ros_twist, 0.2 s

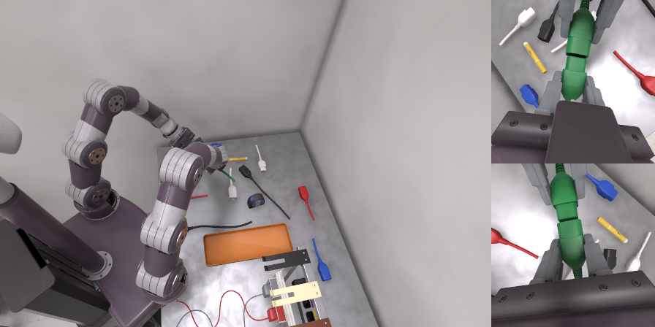R 473 52 962, 24 43 -87, 95 9 31, 34. L 467 135 956, 30 -57 -77, -95 -9 -30, 34. Base. Camera 48 -457 1905, 46 36 -82, 68 -73 6

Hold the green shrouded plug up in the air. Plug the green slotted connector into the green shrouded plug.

right_twist: {linear: {x: 0.000, y: 0.000, z: 0.000}, angular: {x: 0.00, y: 0.00, z: 0.00}}
right_gripper: {position: 0.024}
left_twist: {linear: {x: 0.000, y: -0.019, z: -0.001}, angular: {x: 0.00, y: 0.00, z: 0.00}}
left_gripper: {position: 0.024}
cmd_vel: {linear: {x: 0.000, y: 0.000}, angular: {z: 0.00}}
